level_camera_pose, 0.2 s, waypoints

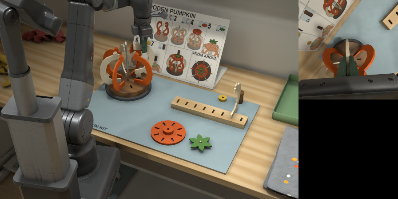R -40 950 1573, 0 100 0, 31 0 -95, 5. Camera 1137, -1 61 79, 100 2 0
R490737643500600500531500405005

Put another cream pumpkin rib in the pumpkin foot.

R490739643500600500531500405000
